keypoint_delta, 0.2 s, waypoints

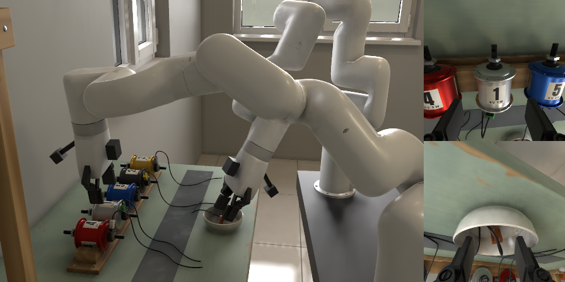R 38 562 1035, -46 88 -14, 32 1 -95, 51. L -255 485 987, 7 99 10, 15 -10 98, 74. Camera 611, 0 35 94, 100 0 0

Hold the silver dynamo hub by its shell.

R496466487493492517486500515 L500500500
